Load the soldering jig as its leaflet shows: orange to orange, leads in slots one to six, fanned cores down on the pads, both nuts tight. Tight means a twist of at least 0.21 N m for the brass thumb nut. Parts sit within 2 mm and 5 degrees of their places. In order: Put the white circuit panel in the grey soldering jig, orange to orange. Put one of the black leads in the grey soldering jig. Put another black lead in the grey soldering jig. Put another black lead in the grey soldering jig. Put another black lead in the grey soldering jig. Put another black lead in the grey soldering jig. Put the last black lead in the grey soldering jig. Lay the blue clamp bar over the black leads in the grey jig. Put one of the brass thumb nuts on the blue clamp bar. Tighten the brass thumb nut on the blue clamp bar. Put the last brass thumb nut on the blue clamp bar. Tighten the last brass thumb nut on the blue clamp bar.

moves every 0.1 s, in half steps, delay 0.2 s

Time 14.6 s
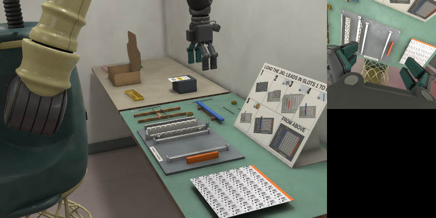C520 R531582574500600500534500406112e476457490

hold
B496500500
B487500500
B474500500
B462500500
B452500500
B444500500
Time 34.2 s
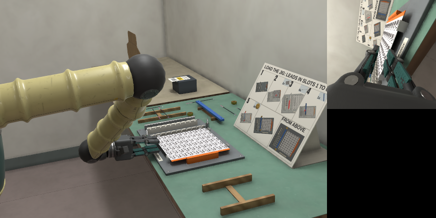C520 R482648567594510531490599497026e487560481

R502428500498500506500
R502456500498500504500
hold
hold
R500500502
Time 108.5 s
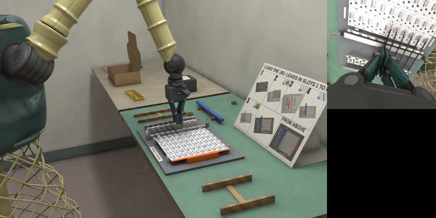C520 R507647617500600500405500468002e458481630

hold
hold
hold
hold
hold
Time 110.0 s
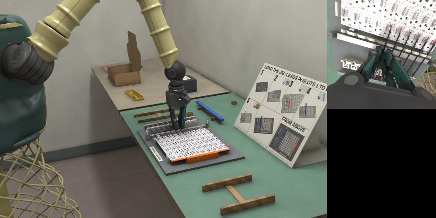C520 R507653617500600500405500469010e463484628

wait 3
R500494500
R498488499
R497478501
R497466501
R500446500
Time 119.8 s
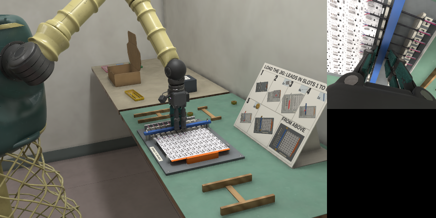C520 R507651612499600501469499595028e451499663

R501468503500498500504
R514462519500494500500
R529464539500488500503
R550472562500484500500
R566484583500480500504e487522532
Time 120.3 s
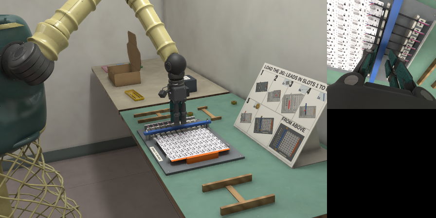C520 R508644613499600501467499594032e447496664

R572490593500478500500e492528530
R573492594500478500500e496530528
R573492594500476500500e502534524
R572492596501476498504e507534520
R572496596501478498500e513536519
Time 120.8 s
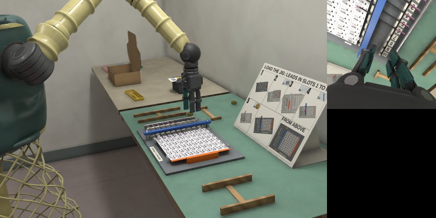C520 R525639634498600500450499587039e443502672

R573496594501478498500e517538514
R573500594501478498500e525542509
R573502594501478498500
R574504592501478498500
R574506592503478499505
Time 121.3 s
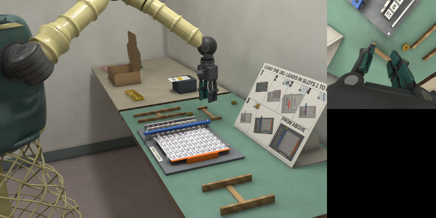C520 R545638660498600499433499574043e447513677

R573508594503478499500
R573510594502476497500
R573512591502476497500
R570514588504478497497
R560522573503482499500
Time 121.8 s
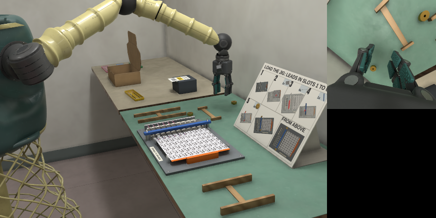C520 R565640685499600499419500558048e457530678

R547530556503486499500
R526536531502492497500
R509536509502496497500
R499522502
hold
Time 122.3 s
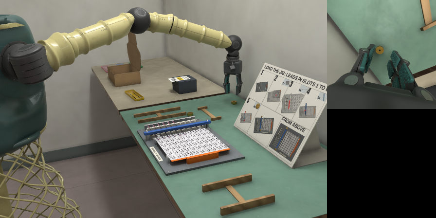C520 R579646703499600499411500546045e469550674

hold
hold
hold
hold
hold
R502514497502500501495
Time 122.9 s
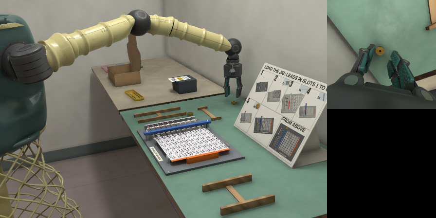C520 R579649703500600500411500545045e469552674

R506530494502500501493
R506536494
R503532495
R499524497
R498518499e505508496
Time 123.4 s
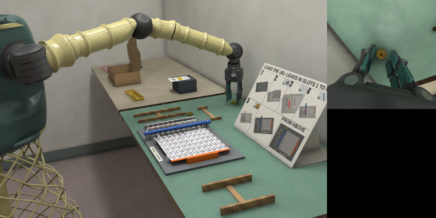C520 R580655702499600500411499545038e471555673

R500512500e505506496
R500504500500500500503e501502498
Re500500500
R497498501500500500494
hold
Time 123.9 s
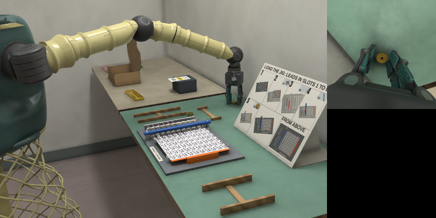C520 R580659701499600500411499545041e472558672

R500500500
hold
hold
R497498501500500500481
hold
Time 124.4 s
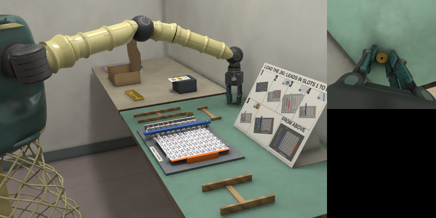C520 R580659702499600500411499545034e472558672

R500498500
R500498500
hold
hold
R497466501501498498500
R498430499501496498500
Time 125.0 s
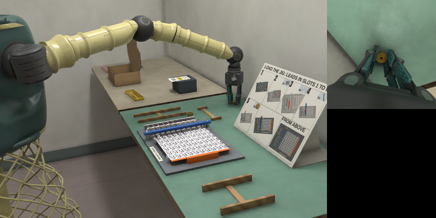C520 R580659702499600500411499545025e472558672

R492400489498492499500
R484398471497484501500
R472424439499470502500e472402496
R460458409499460502500e473398487
R452478393499454502500
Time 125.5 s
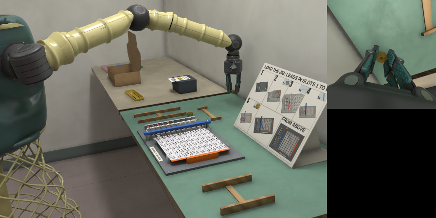C520 R579641699500600500408500539025e468544673

R451484388497452501500
R450488389497450501500
R450492389497450501500
R451496388497452501500e499422444
R452500390499452502500e504426436
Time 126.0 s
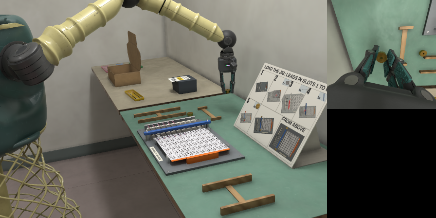C520 R567635672500600500400500498025e461518668

R450504389499450502500e504440440
R450508389497450501500e500454454
R450510389497452501500e505456446
R452510393497452501500
R457514400499456502500
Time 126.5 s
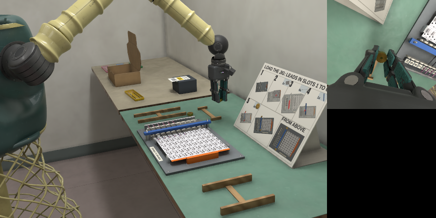C520 R553635642500600500412500453024e461500653

R464518418499464502500
R477526448498476499500
R489530478498486499500
R497520496
R500508500
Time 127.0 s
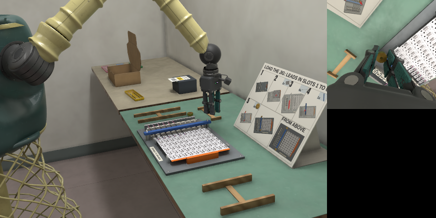C520 R543641619501600500434500424024e467492634

R500498500500500500500
hold
R497498501
hold
hold
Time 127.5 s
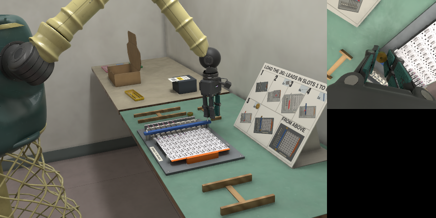C520 R543643619500600499436500423025e467492634

hold
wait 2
R485498510
R473498519
R476500519
R485504510
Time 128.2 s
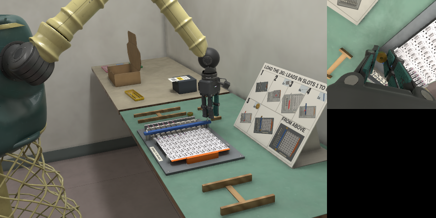C520 R541643620500600500436500423025e467492634

R494510503
R498514499
R500514500
R499512502
R499506502
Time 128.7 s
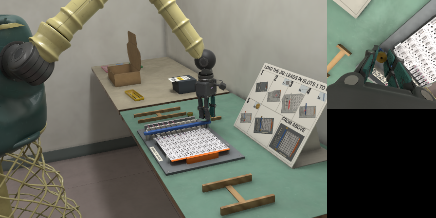C520 R538646622500600499436499423024e466492636

hold
hold
R499500502500550500500
R499500502500600500500
R499500502500618500500
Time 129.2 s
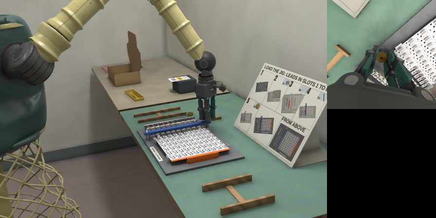C520 R538647622500600499432499426024e467493636

R499500502498622499500e477542581
R499500502498620499500
R499500502499620497500
R499500502499618497500
R499500502498614499500
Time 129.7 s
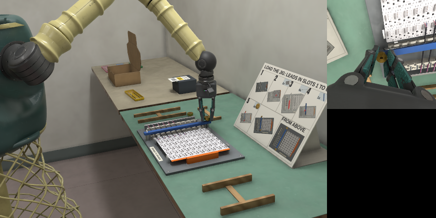C520 R538647622499600500404499527024e462503655

R498500503498612499500
R498500503498610499500
R498500503498610499500e484544541
R498500503498608499500
R498500503499610497500
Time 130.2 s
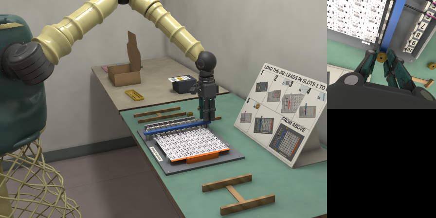C520 R538647622499600500476500597024e456516671

R498500503499608497500
R498500503500608500500
R498500503500606500500
R498500503500604500500
R497500505500604500500
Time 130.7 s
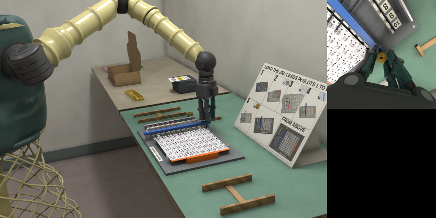C520 R538647622500600500570500571024e453527680

R497500505500604500500
R497500505500604500500
R498500503500604500500
R498500503501604498500
R497502505501604498500
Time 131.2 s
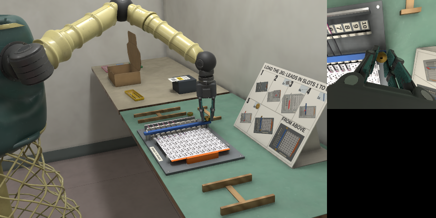C520 R538647622500600499598500482024e451536686

R497502505500604500500
R497502505500604500500
R497502505500600500500
R497502505500568500500
R497502505500528500500
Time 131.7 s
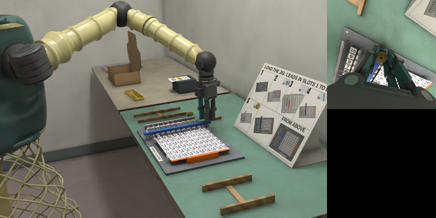C520 R538647622500600499540500408024e449542689

R497502505500506500500
hold
R499498502500500500500
hold
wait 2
R499498502500500500500
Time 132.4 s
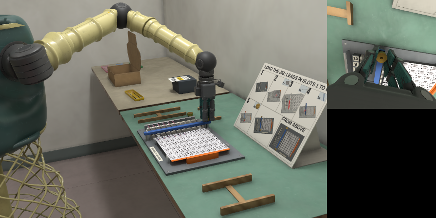C520 R538647622499600499518500402024e449544689

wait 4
R499500502500458500515e509452480
R498500503500416500510
R498500503500400500500e507454479
R499500502500396500500
R497498501500396500500
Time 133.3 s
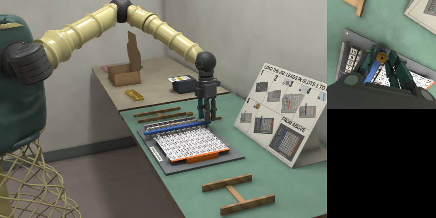C520 R538647622500600499554500416034e451537686

R497498498500394500500
R500498500500394500500
R500498500499396502500
R500498500499396502500
R498500499500396500500e512460470
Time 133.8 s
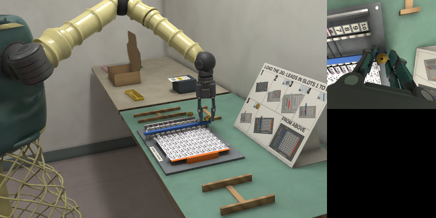C520 R538647622500600499600500498034e452529682

R500498500502396501500
R500498500500402500500
R500498500500406500500e507476479
R500498500500402500500
R498498499499396502500
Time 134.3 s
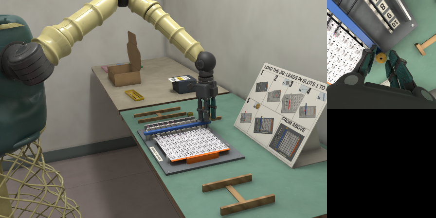C520 R538647622500600499560500580034e455519674

R498500499499392502500
R500500500500390500500
R500498500500390500500
R500496500502390501500e519452437
R498498499501390503500
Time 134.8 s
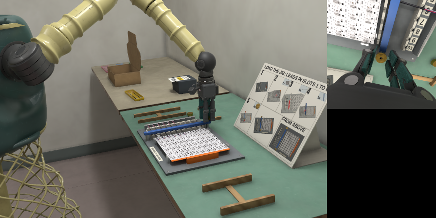C520 R538647622500600499465501594034e458510665

R498498499500392500500e521456429
R500498500500392500500
R500498500500390500500
R500500500499390502500e522466423
R499498502499396502500
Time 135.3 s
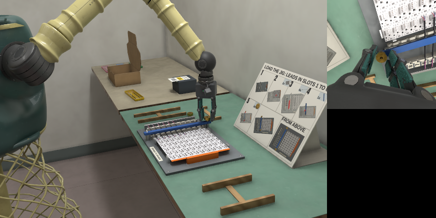C520 R538647622500600499402500518034e464498648

R500498500500432500500
R497498501500476500500
hold
R499498502500500500500
hold
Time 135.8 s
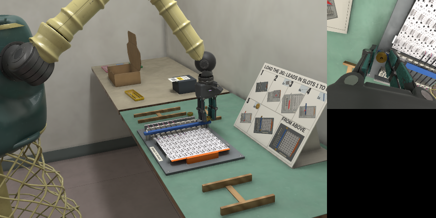C520 R538647622500600499409499458034e468492633

R499500497500506500480
R498500499500542500500
R499500502500584500500
R498500503501606498500
R498500503501612498500e479534575
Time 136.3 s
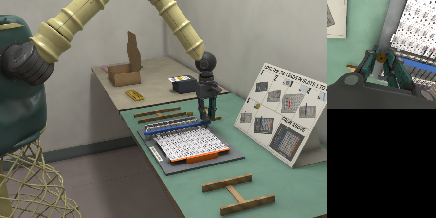C520 R538647622500600499403499478024e467493636

R499500502500612500500
R499500502498610499500e479544575
R499500502498610499500
R499500502498610499500
R499500502498610499500
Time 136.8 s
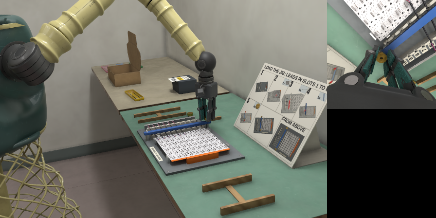C520 R538647622500600500431500572024e462503655

R499500502498610499500e481548554
R499500502498610499500
R499500502498610499500
R498500503498610499500
R498500503498610499500
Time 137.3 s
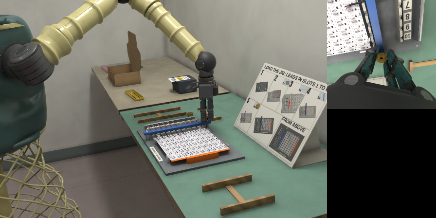C520 R538647622500600500527500596024e457515670

R498500503498608499500e488538530
R499500502500606500500
R499500502500604500500
R498500503498606499500
R498500503500604500500
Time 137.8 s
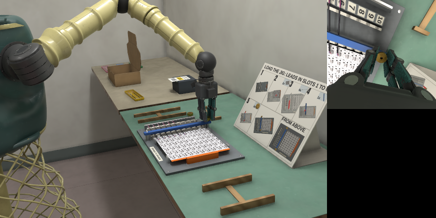C520 R538647622500600500596500528024e453526679

R498500503500604500500
R496500503498604499500
R496500503501604498500
R496500503501590498500
R496500503500562500500
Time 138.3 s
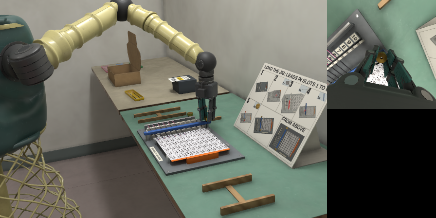C520 R538647622500600499577500436024e451536685

R496500503500542500500
R496500503500534500500
R498500503499534502500
R498500503500534500500
R495500504500530500500
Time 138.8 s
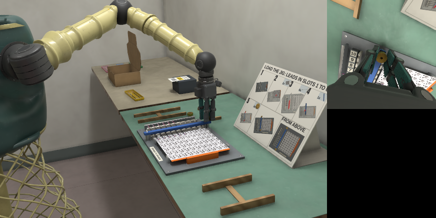C520 R538647622500600500536500407024e450539687

R496500503500518500500
hold
hold
R499498502500500500500
hold
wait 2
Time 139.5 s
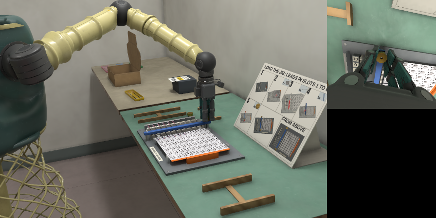C520 R538647622500600499518499402024e450541688

R500498500500500500500
hold
hold
hold
R500500500500500500500
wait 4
R499500502500458500514e511454476
R498500503499420502510e512438470
R496500503499402502500
R497500501500398500500
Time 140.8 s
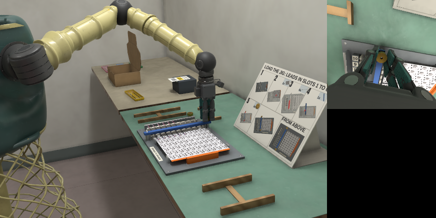C520 R538647622500600499528499404026e451537686

R499498502500396500500
R498498499500396500500
R500498500500394500500e510462474
R500498500499396502500
R500498500499394502500
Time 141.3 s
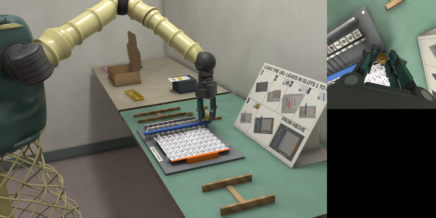C520 R538648622500600499597500476034e453525679

R498498499500392500500e513458464
R497498501502392501500e510464469
R500498500500400500500
R500500500500406500500
R499498502500402500500
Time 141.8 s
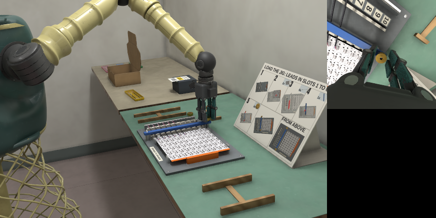C520 R538647622500600500573501569034e456516671

R499498497500394500500
R498498499499392502500e519456446
R500498500499392502500
R500498500500390500500
R498498499502390501500e521456429
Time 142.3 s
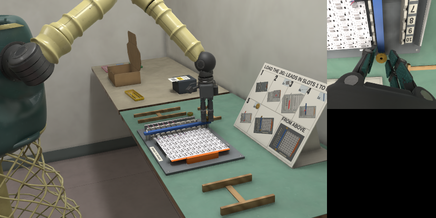C520 R538648622500600499495501600034e459507662

R500498500501392503500
R500498500500392500500e521464425
R499500502500390500500
R498498499500390500500e522470420
R500498500499390502500
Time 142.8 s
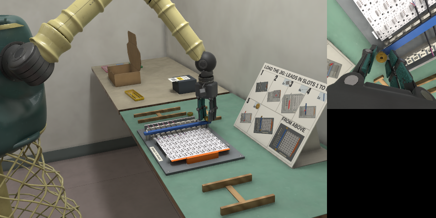C520 R538648622500600499412500547034e465497643

R500498500499396502500
R500498500500432500500
R498498499500474500500
hold
hold
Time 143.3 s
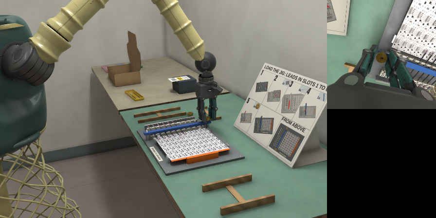C520 R538647622500600499409500459034e470491626

R499500502500550500480e495506525
R499500502501598498500
R499500502501616498500
R499498502501618498500
R499498502500616500500e475534585
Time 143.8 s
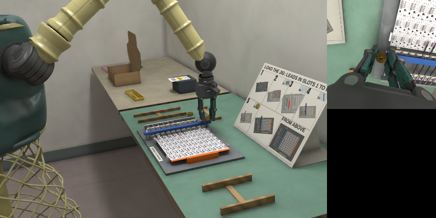C520 R538648622500600499400500492025e468492631

R499498502498610499500
R499498502498584499500
R499498502498556499500
R499498502498542499500e490514526
R499498502498538499500
